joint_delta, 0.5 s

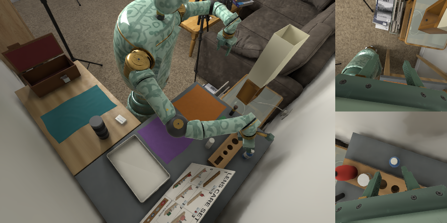R joints 84 37 -71 70 90 -84 -132, 694 -276 118, 41 6 -91, 14 -99 0, 50. L joints 80 60 -61 126 135 -138 -3, 422 281 177, 5 9 -99, 89 -45 0, 60. Torso joints 264. Base. Camera 394 -741 935, -15 51 -85, 93 37 6

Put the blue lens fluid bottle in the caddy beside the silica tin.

R505487509453490516478497 L501500499500501499501500 B500500500
